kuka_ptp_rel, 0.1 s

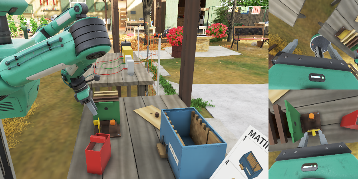R joints 115 22 -118 138 -110 72 122, 413 -80 132, 40 -4 -92, -7 -100 1, 38. L joints 164 81 -129 116 115 -116 57, 382 462 381, 0 0 -100, 34 -94 0, 110. Torso joints 609. Base. Camera 410 -1004 576, 20 92 -35, 98 -21 -1

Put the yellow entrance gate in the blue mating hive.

R: PTP_REL {A1 -0.08, A2 -0.12, A3 -0.02, A4 -0.01, A5 -0.09, A6 0.03, A7 0.14}
